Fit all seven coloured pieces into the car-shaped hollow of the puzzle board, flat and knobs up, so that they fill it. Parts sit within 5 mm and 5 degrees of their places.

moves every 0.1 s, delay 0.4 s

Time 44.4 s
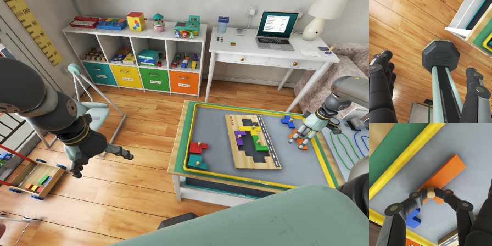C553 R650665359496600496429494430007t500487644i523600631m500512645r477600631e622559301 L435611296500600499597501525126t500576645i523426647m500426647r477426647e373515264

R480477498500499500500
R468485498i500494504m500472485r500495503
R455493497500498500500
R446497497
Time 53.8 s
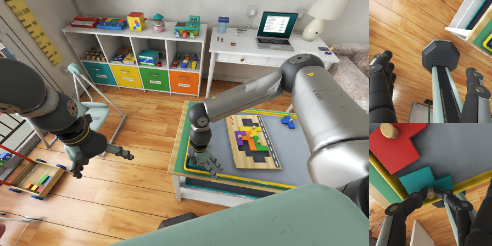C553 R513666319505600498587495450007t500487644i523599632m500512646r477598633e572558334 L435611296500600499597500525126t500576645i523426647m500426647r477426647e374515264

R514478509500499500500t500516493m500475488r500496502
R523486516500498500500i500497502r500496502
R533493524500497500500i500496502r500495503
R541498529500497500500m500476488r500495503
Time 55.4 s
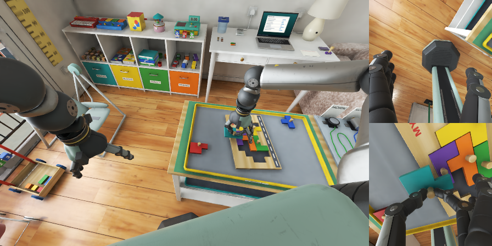C553 R564653357505600498593495463007t500487644i523579645m500512646r477580644e610546315 L435611296500600499597501525126t500576645i523426647m500426647r477426647e373515264

R531501522501497499500
R523503516
R512507508
R504511502500499500500
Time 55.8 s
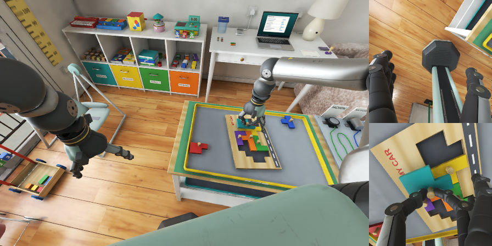C553 R581653370505600498594495467007t500487644i523578645m500512646r477579645e610547315 L435611296500600499597501525126t500576645i523426647m500426647r477426647e373515264

R501510500e496510504
R500507499
R499503499
R499500499
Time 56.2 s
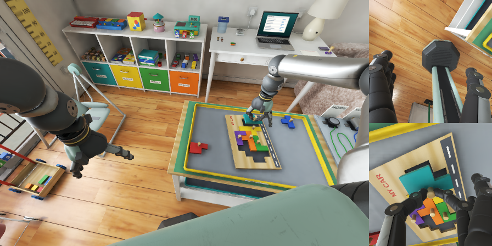C553 R591656378505600498595495470007t500487644i523578645m500512646r477579645e608548316 L435611296500600499597501525126t500576645i523426647m500426647r477426647e373515264

hold
hold
hold
hold
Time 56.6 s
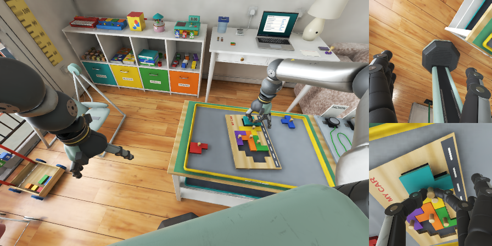C553 R592659378505600498595495471007t500487644i523578645m500512646r477579645e608551317 L435611296500600499597501525126t500576645i523426647m500426647r477426647e373515264

hold
R498498498
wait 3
R500500499501499500500
R500501499
R500502499500499499500
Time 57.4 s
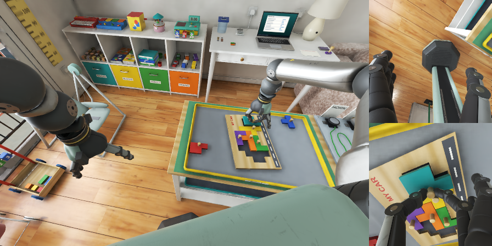C553 R591659378505600498595495471007t500487644i523578645m500512646r477579645e608551317 L435611296500600499597501525126t500576645i523426647m500426647r477426647e373515264

R499502499
R499503499
R499504499
R500504499
R500504499
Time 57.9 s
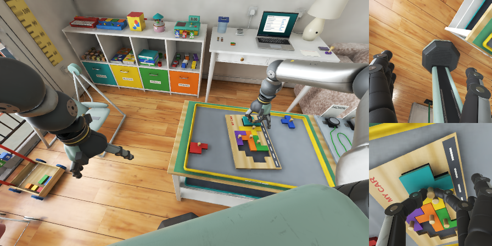C553 R591660378506600499596494472007t500487644i523578645m500512646r477579645e607552317 L435611296500600499597501525126t500576645i523426647m500426647r477426647e373515264

R499503499
R499502499
R500501499
hold
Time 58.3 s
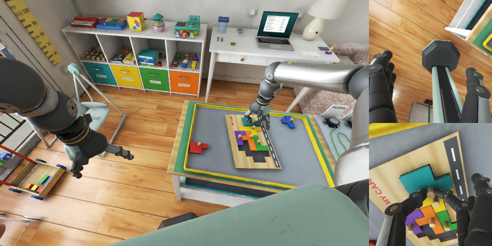C553 R591662378506600498596494472007t500487644i523578645m500512646r477579645e607553318 L435611296500600499597501525126t500576645i523426647m500426647r477426647e373515264

hold
Rt500510496m500484493r500499500
R499499499t500503499m500494498
Rt500499500m500501500r500501500
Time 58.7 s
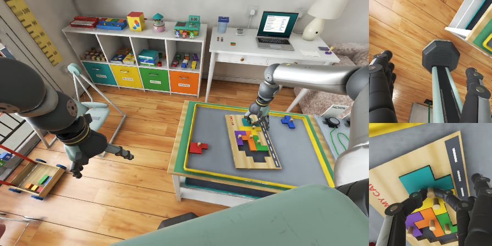C553 R591664378506600499596494472007t500487644i523578645m500512646r477579645e607553318 L435611296500600499597501525126t500576645i523426647m500426647r477426647e373515264

Rr500501500
Rt500499500
Rt500499500m500500499
Rt500497500m500502500
R500498498t500491500i500508496m500507500r500508496
R500497498t500490500i500515491m500507500r500513492
R499496499i500519488m500505500r500514492
R499491500t500497500i500515490r500512492
R500485499i500512492r500511491
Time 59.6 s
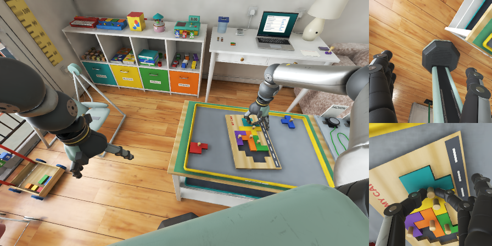C553 R591664378506600499596494472013t500485644i523578645m500515646r477579645e607553318 L435611296500600499597501525126t500576645i523426647m500426647r477426647e373515264

R503480499500501500500r500506495
R507479499501503499500i500504497r500508493
R518484501502507498500i500502498
R530492502502512497500
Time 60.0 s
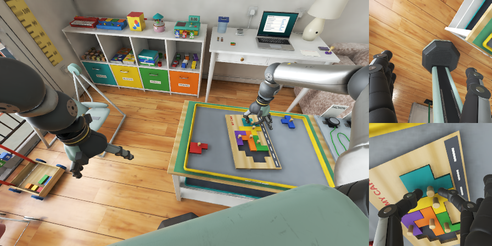C553 R591662378506600499596494472027t500477645i523595635m500521646r477594637e607552317 L435611296500600499597501525126t500576645i523426647m500426647r477426647e373515264

R544496504503517496500
R554499504504521495500i500503497
R559499505505523495500i500503498
R560499505506523495500
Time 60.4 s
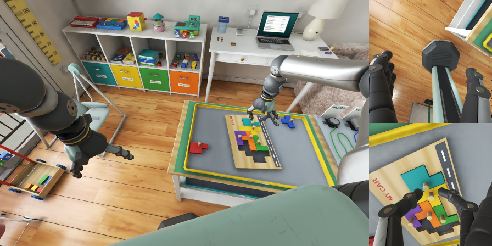C553 R595655379507600500594493467026t500477645i523602629m500521646r477600632e610549315 L435611296500600499597501525126t500576645i523426647m500426647r477426647e373515264

R560499505507523495500i500503497
R557499505507522495500i500501499
R547499504506518496500
R536500503505514497500
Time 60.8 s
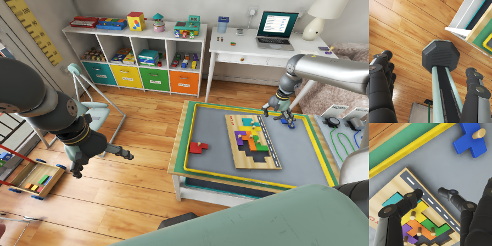C553 R621654382514599503577490437026t500477645i523601631m500521646r477602630e613552312 L435611296500600499597501525126t500576645i523426647m500426647r477426647e373515264

R522503501503509497500
R512505500502505498500
R504505499
R500504498
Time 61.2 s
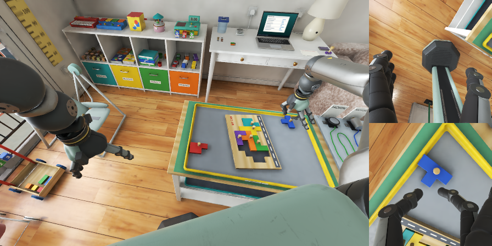C553 R642654384521598506556493418026t500477645i523603629m500521646r477602630e613555312 L435611296500600499597501525126t500576645i523426647m500426647r477426647e373515264

R499502499
hold
hold
hold
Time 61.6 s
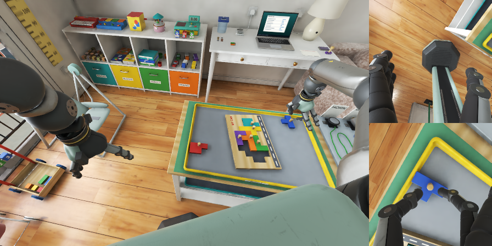C553 R648657385523597507549494413026t500477645i523602629m500521646r477602630e611558314 L435611296500600499597501525126t500576645i523426647m500426647r477426647e373515264

R500503498
R501507498t500501500m500499500r500501499
R501512499t500504500m500496500
R500515499t500508500m500492500
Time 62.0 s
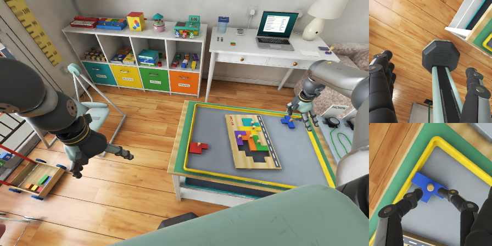C553 R648658385524597507549494413026t500477645i523602629m500521646r477602630e611558314 L435611296500600499597501525126t500576645i523426647m500426647r477426647e373515264

R499512498t500502500m500499500
R499506498t500508497i500498502m500487495r500500499
R499501499t500500501i500500499m500499500r500502498
Rt500503501m500497501r500502498
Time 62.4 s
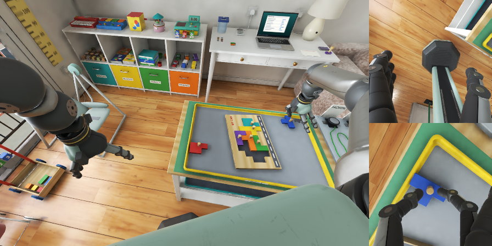C553 R649663385524597507549494413021t500480645i523602629m500518646r477601631e608562315 L435611296500600499597501525126t500576645i523426647m500426647r477426647e373515264

Rt500505499i500499500m500494498
R499499498t500517492i500499501m500475487r500499500
Rt500519491i500496503m500472484r500495504
R499498498t500511495i500494505m500483492r500493506
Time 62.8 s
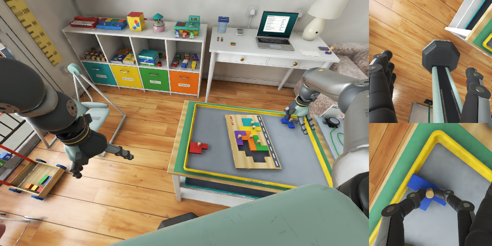C553 R649665385524597507549494413013t500483644i523601630m500513645r477599632e608563316 L435611296500600499597501525126t500576645i523426647m500426647r477426647e373515264

R499491498t500513495i500493505m500481492r500494504
R499484498
R497476497i500497502r500497502
R493473494i500496502m500480491r500494503
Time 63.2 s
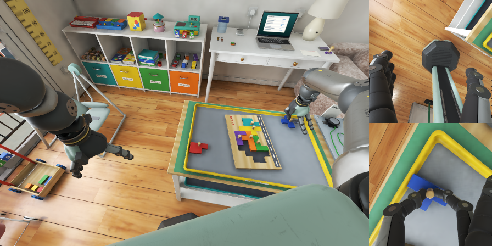C553 R649665385524597507549495413008t500486644i523594636m500511645r477593637e608563316 L435611296500600499597501525126t500576645i523426647m500426647r477426647e373515264

R484478490e515481486
R475485485500499500500t500512495i500496502m500482491e517483484
R465492478i500495503m500482492r500495503
R457496474500499500500t500513495i500494503m500481491r500494503
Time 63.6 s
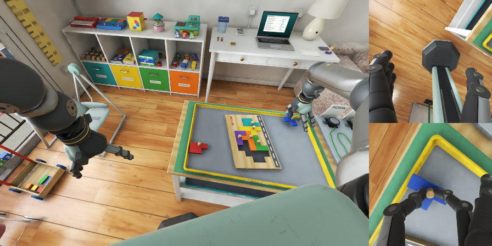C553 R648657384524597507549494413008t500486644i523589640m500511645r477589640e613557312 L435611296500600499597501525126t500576645i523426647m500426647r477426647e373515264

R452499471500498500500
R450499470t500514494m500479490r500497501
R451499470500499501500t500515493i500497501m500477488r500498501
R450499470499498501500t500517492i500497501m500474486
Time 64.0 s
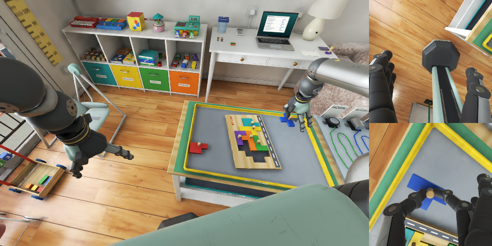C553 R634653376524597508550494414008t500486644i523583643m500511645r477582644e621552303 L435611296500600499597501525126t500576645i523426647m500426647r477426647e373515264

R450499469t500518491m500473485
R450499470500498500500t500520489m500470482e496498505
R451499470t500521489m500469481e493497509
R451499470499499501500t500522488m500468480e491498513
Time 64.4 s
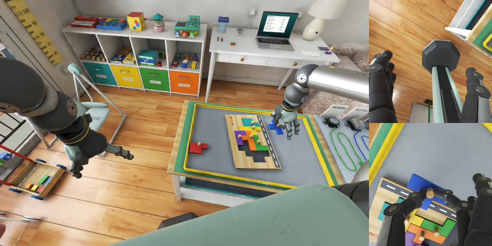C552 R613653363524597509552495415007t500486644i523579645m500511645r477578645e626552297 L435611296500600499597501525126t500576645i523426647m500426647r477426647e373515264

R454499471499499501500t500523487m500465477e490501515
R457500474t500524487e486499518
R466502479499499500500m500464477
R475504485m500464476
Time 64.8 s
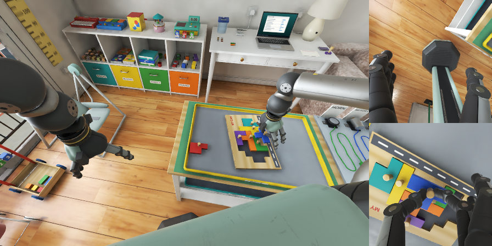C552 R595653352524597509554495416007t500486643i523578645m500511645r477578645e625551299 L435611296500600499597501525126t500576645i523426647m500426647r477426647e373515264

R486508490500499500500
R494511496
R498511498
R500508499
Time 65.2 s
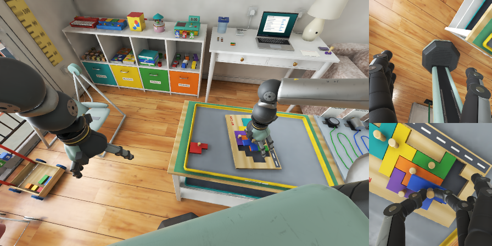C552 R577654341524597509555494417006t500487643i523578645m500511645r477578645e619551307 L435611296500600499597501525126t500576645i523426647m500426647r477426647e374515264

R500504499
hold
hold
hold
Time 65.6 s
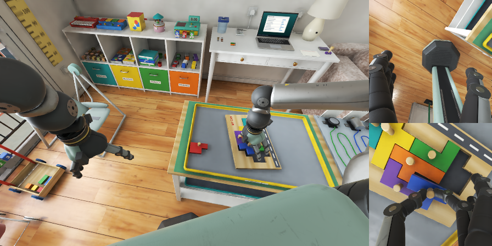C553 R576659340523597509556495417006t500487643i523577645m500511645r477578645e617553308 L435611296500600499597501525126t500576645i523426647m500426647r477426647e373515264

hold
R500499499499502502500
R501500500499503504500
R501500500499504504500
R501500499498504504500
R500501499
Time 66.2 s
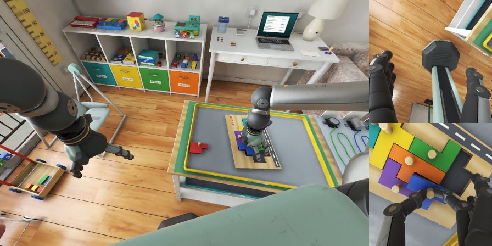C553 R576659340523597509556495417006t500487643i523578645m500511645r477578645e617553308 L435611296500600499597501525126t500576645i523426647m500426647r477426647e373515264

R500502499
R500504499
R500504499
R499504499
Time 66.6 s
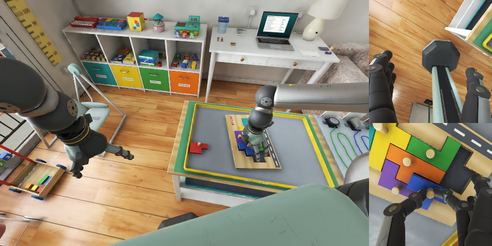C552 R576660341518598505551496414006t500487643i523578645m500511645r477578645e619553306 L435611296500600499597501525126t500576645i523426647m500426647r477426647e373515264

R499504499
R500504499
R500503499
hold
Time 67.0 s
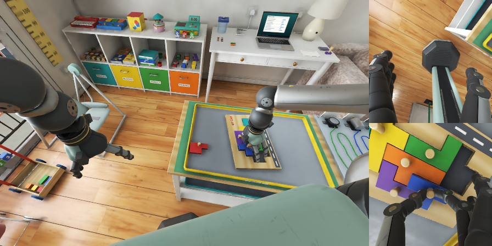C553 R576662341518598505551495414006t500487643i523578645m500511645r477578645e619554306 L435611296500600499597501525126t500576645i523426647m500426647r477426647e373515264

hold
hold
R500500499t500513494m500480490
Rt500499500m500499500
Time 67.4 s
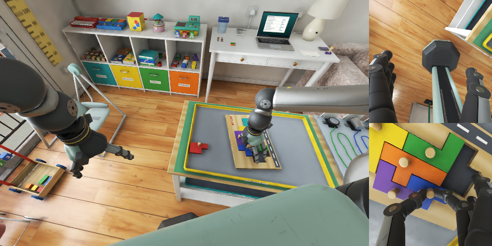C553 R576664340518598505551495414006t500487643i523577645m500511645r477578645e618555307 L435611296500600499597501525126t500576645i523426647m500426647r477426647e373515264

Rm500501500
hold
R499499499t500500499
Rt500499500m500500499
Rt500495500i500502499m500504500r500502499
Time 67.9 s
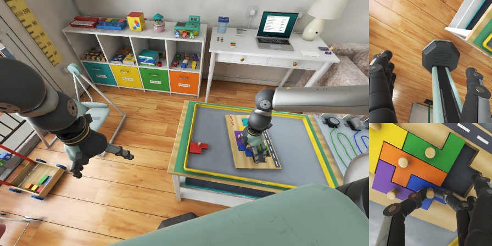C552 R576664341518598505551495414010t500485644i523578645m500513646r477578645e618555307 L435611296500600499597501525126t500576645i523426647m500426647r477426647e373515264

R500498499t500493501i500512494m500507501r500513493
R500497499t500491501i500514492m500508501r500514492
R500496499t500495501i500514492m500505501r500514492
R500491499t500498501i500513491r500513491
R499486499i500510492r500511491
R496481499500501500500i500509493r500507494
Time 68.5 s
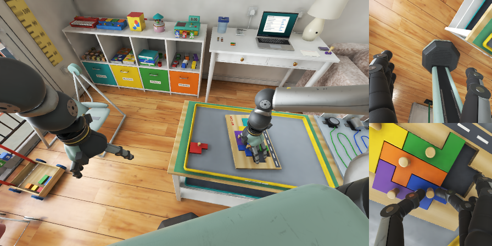C553 R576664341518598505551496414019t500480644i523583643m500517646r477584642e618555307 L435611296500600499597501525126t500576645i523426647m500426647r477426647e373515264

R492479499500503500500
R483485501500507501500r500504496
R473492501500510502500e484495518 Le500502501
R462496502500514503500r500503498e475496525
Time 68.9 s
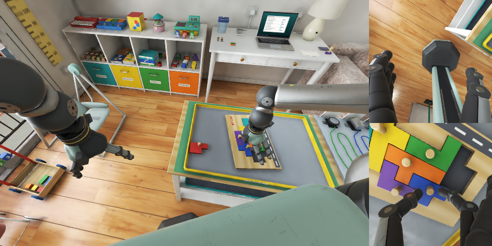C553 R575658340518598505551496414026t500477645i523599632m500521646r477598633e619553306 L435611296500600499597501525126t500576645i523426647m500426647r477426647e373515264

R453498503500517504500e470498528
R448499503500519505500r500504496e464495529
R446499504500520505500e464494528
R446498504499521505500e463500525
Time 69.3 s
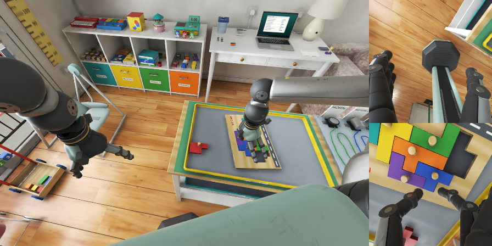C552 R567654341516599504540497409026t500477645i523602629m500521646r477598633e616551310 L435611296500600499597501525126t500576645i523426647m500426647r477426647e373515264

R447499503498521505500e466504522
R449499503499520505500e467506518
R451499503499518505500e468505515
R459500502498515505500
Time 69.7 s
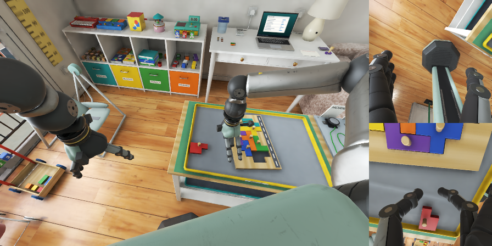C553 R545654343510600500513499401026t500477645i523602629m500521646r477602630e602549321 L435611296500600499597501525126t500576645i523426647m500426647r477426647e373515264

R468501503499512504500
R481504501499508502500
R490506500500504501500
R497507499500502501500
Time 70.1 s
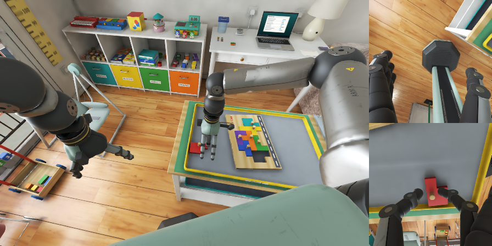C553 R521654344502600495482496402026t500477645i523602629m500521646r477602629e585552330 L435611296500600499597501525126t500576645i523426647m500426647r477426647e374515264

R500506499
hold
hold
R500499499
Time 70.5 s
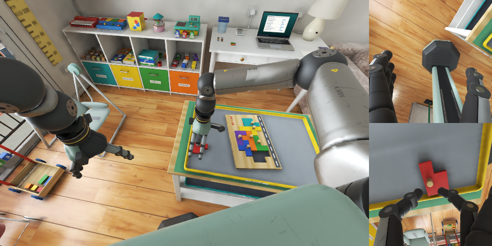C553 R515656345499600495474495404026t500477645i523602629m500521646r477602629e581554332 L435611296500600499597500525126t500576645i523426647m500426647r477426647e374515264

hold
R500500499
R501504499
R502508498t500502500m500499500
R502513498t500505500m500495500
R501516498t500505500
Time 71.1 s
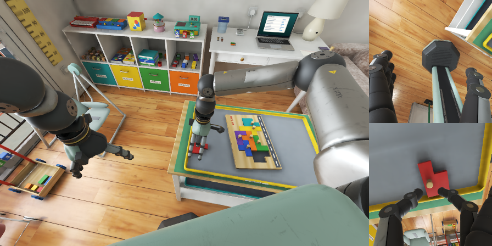C553 R515658345499600494474494404026t500477645i523602629m500521646r477602629e581555332 L435611296500600499597500525126t500576645i523426647m500426647r477426647e374515264

R500513499t500505500m500495500
R500506499t500505500m500495500
R500502499t500505500m500495500
R500500499t500504499m500494498r500500501
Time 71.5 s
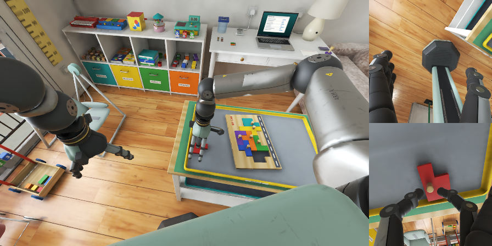C553 R516662345499600494474494404022t500479645i523602629m500519647r477602629e581557332 L435611296500600499597500525126t500576645i523426647m500426647r477426647e374515264

Rt500514494i500496503m500480490r500497503
Rt500522488i500494505m500467480r500494505
Rt500523488i500494505m500467481r500494505
R500498499i500494505r500494505
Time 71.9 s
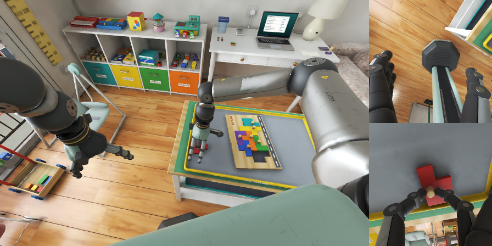C553 R516665345499600494474494404011t500485645i523602629m500513647r477603629e580559332 L435611296500600499597500525126t500576645i523426647m500426647r477426647e374515264

R500492499t500522488i500494505m500468480r500494505
R501485499i500493505r500493505
R503477498i500493504m500468481r500493505
R508473498t500522489i500495504r500493504
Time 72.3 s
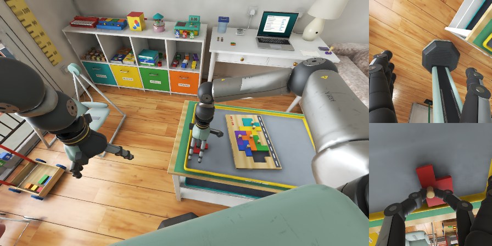C553 R516665345499600494474494404006t500487644i523597634m500511645r477597633e580559332 L435611296500600499597500525126t500576645i523426647m500426647r477426647e374515264

R518478497500499500500i500494504r500493504
R529486494i500493504
R542494492500498500500i500497502r500494503e535491484
R552498491e543494479
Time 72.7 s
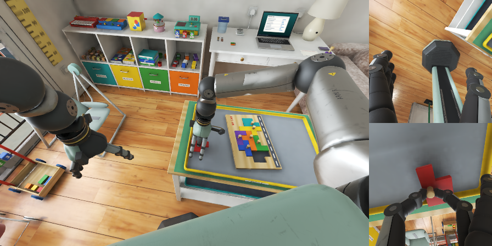C553 R516658344499600495474494404006t500487644i523589640m500511645r477590639e582556331 L435611296500600499597500525126t500576645i523426647m500426647r477426647e374515264

R556499490500498500500i500499500r500495502e545497472
R558499490500497500500i500500499r500496502
R558499490500497500500
R558500490500498499500i500498501r500498501
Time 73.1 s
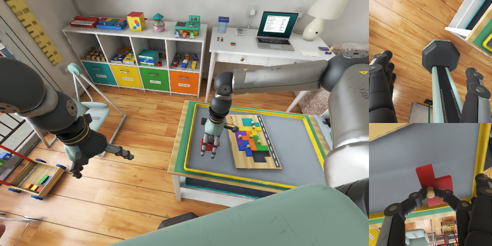C553 R531653342499600495476495403006t500487644i523584643m500511645r477583643e594552326 L435611296500600499597500525126t500576645i523426647m500426647r477426647e374515264

R557500490500498499500i500495502
R558499490500498499500
R556499490500498500500
R550499491500498500500
